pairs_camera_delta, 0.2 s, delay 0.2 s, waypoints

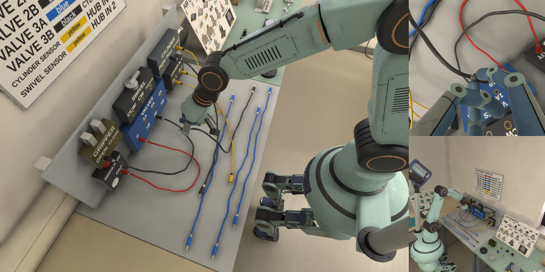R -54 -26 736, -33 50 80, -94 -13 -30, 18, tips 0 28 101, 11 1 143, -11 1 143. Base. Camera 787, 1 -51 -86

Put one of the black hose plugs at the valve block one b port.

position x=-70 y=-9 z=+63 rotation rx=+0.1 ry=+9.1 rz=+15.7 grip=-4 thumb thumb_x=+0 thumb_y=+0 thumb_z=+0 index index_x=-20 index_y=-1 index_z=-12 middle middle_x=+20 middle_y=-2 middle_z=-12 | base forward=-1 left=+0 turn_left=+0.0
